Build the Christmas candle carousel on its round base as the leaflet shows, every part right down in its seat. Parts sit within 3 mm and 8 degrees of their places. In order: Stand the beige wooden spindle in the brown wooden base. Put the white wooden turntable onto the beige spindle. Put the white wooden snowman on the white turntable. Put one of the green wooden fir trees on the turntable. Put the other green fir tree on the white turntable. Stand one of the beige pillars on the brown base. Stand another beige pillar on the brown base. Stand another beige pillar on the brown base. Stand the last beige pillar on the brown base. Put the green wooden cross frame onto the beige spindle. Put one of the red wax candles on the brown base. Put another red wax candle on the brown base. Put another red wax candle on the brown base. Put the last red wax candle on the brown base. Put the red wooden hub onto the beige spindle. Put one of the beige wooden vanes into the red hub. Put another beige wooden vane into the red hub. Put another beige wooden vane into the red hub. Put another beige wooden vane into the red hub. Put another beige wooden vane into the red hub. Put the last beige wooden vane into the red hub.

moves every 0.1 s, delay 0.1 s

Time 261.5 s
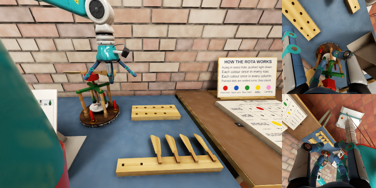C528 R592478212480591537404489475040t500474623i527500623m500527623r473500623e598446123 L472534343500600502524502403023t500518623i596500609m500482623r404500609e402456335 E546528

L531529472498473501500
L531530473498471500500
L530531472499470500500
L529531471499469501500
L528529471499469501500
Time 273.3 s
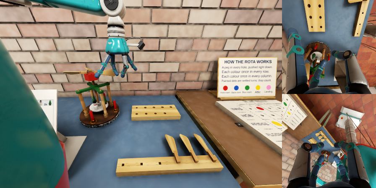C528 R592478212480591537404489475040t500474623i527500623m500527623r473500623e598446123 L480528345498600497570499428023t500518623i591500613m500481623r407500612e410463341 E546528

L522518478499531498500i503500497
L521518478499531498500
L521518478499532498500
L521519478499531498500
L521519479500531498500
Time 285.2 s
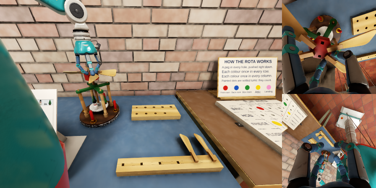C528 R592478212480591537404489475040t500474623i527500623m500527623r473500623e598446123 L442529361501600499586499550023t500518623i596500609m500482623r404500609e392443320 E546528

L503483497
L512482489500502500500
L523485481500503500500
L533489475500503500500
L539493472500504500500
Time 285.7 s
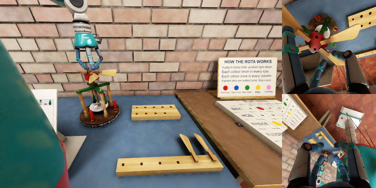C528 R592478212480591537404489475040t500474623i527500623m500527623r473500623e598446123 L447522356501600499588499548023t500518623i596500609m500482623r404500609e392442319 E546528

L542499472499505500500
L543505472499505500500
L543512474499505500500
L542517476499505500500
L541521478499506500500e535536531
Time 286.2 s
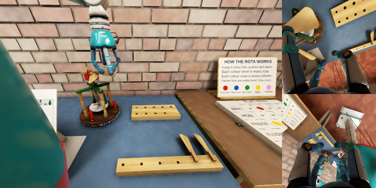C528 R592478212480591537404489475040t500474623i527500623m500527623r473500623e598446123 L470523341501600498591500541023t500518623i596500609m500482623r404500609e400455333 E546528

L540523479500506499500e540535526
L540525480500506499500
L538527480499506500500
L538527480499506500500
L537528480499506500500
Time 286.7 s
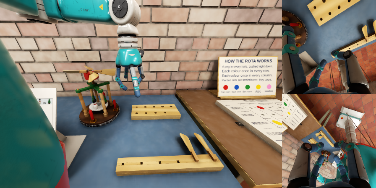C528 R592477212480591537404489475040t500474623i527500623m500527623r473500623e598446123 L493536330501600497595500530023t500518623i596500609m500482623r404500609e423475346 E546528

L537528480500506499500
L537528479500506499500
L537527478499506499500
L537527478499506499500
L536527477500506500500
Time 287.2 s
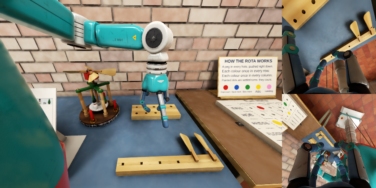C528 R592477212480591537404489475040t500474623i527500623m500527623r473500623e598446123 L514553318500600495598501519023t500518623i596500609m500482623r404500609e447493348 E546528

L536527477500505500500
L537527477500505499500
L536526476500505499500
L535526476499505499500
L534525477499504499500
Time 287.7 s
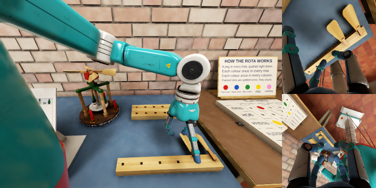C528 R592477212480591537404489475040t500474623i527500623m500527623r473500623e598446123 L534569306499600494600501509023t500518623i596500609m500482623r404500609e470505339 E546528

L526522482500502499500
L516516489501502499500
L507509494
hold
L499500500
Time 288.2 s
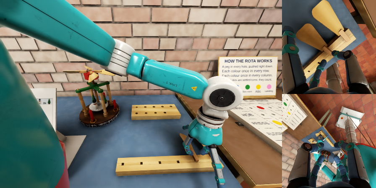C528 R592477212480591537404489475040t500474623i527500623m500527623r473500623e598446123 L547580298500600494600500504023t500518623i596500609m500482623r404500609e482511330 E546528

hold
hold
hold
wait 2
L500498499
hold
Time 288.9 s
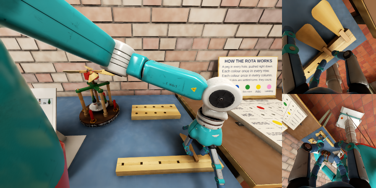C528 R592477212480591537404489475040t500474623i527500623m500527623r473500623e598446123 L547580298500600494600500504023t500518623i596500609m500482623r404500609e482511330 E546528

hold
hold
L501508500499500500500
L502516500t500496500m500504500
L501512500t500495500m500505500
L500503500500499500500t500495500m500505500
